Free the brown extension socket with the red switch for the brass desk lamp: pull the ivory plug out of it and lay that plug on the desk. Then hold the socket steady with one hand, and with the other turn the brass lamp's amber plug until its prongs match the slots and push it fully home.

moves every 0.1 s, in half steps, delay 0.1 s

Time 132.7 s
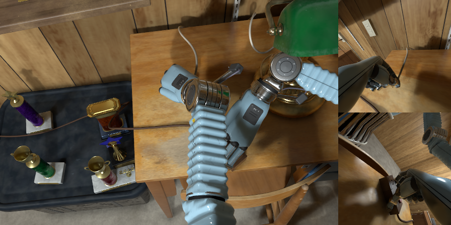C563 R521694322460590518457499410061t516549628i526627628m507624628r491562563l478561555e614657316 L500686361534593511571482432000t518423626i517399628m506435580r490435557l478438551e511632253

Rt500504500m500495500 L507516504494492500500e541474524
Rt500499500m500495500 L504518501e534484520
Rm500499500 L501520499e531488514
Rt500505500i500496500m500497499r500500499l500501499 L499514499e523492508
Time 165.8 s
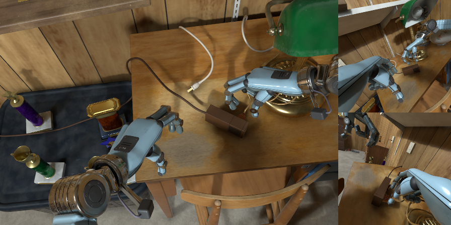C563 R535684344486596474414501550039t516562627i526617627m507617627r491563571l480560563e639658304 L488661309530595493470503405080t516459627i525363628m506362628r491437571l480439563e466621203

R499528499t500499500i500501500m500501500r500500501l501500501
R500526497i500501500m500501500
R500516497i500501500m500501500
hold
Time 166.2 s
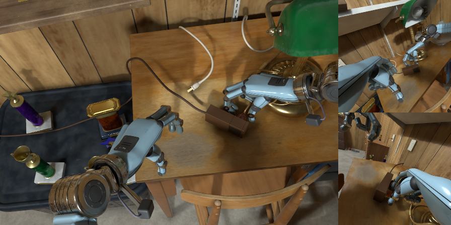C563 R534692344486596474413501550036t516563627i526616627m507616627r491563571l480561562e639660302 L488661309530595493470503405080t516459627i525363628m506362628r491437571l480439563e466621203

hold
Rt500503499i500495500m500495500
hold
Rt500504499i500495500m500495500
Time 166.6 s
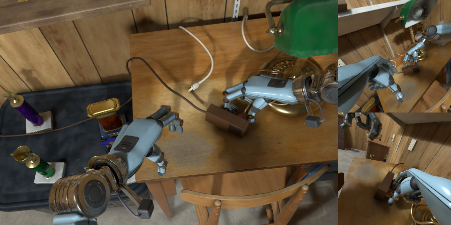C563 R534692344486596474414501550033t516564627i526613627m507613627r491563571l480561562e639660301 L488661309530595493470503405080t516459627i525363628m506362628r491437571l480439563e466621203

Rt500505502i500495500m500495500
Rt500505500i500495500m500495500
Rt500506499i500495500m500495500
Ri500495500m500495500
